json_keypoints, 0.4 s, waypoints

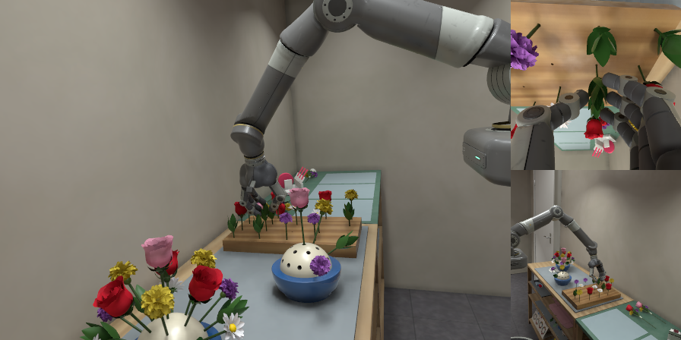R 693 -195 127, 5 -42 -91, 100 0 5, 26, tips 0 -23 174, 30 18 176, 0 26 178, -30 18 176. Base. Camera 321 837 426, 35 -92 -16, -94 -34 -9
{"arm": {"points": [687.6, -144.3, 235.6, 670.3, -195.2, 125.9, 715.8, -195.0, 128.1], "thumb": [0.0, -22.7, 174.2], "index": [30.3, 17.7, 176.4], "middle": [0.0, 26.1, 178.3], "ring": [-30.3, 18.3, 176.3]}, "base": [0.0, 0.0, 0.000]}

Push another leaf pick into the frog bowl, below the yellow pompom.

{"arm": {"points": [681.5, -150.4, 291.4, 673.2, -193.6, 178.8, 702.7, -192.8, 180.2], "thumb": [0.0, -15.7, 172.2], "index": [30.3, 16.9, 176.6], "middle": [0.0, 14.9, 175.4], "ring": [-30.3, 17.3, 176.4]}}
